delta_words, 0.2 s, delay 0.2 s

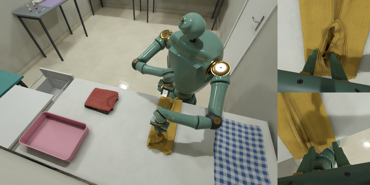R 171 862 671, 0 100 0, -88 0 47, 40. L 103 903 400, 0 100 0, 86 0 -50, 30. Base. Camera 964, -3 78 63, 100 3 0

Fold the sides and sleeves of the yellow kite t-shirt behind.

R right 0 L down 4 near 1 tipaway 0 B500500500
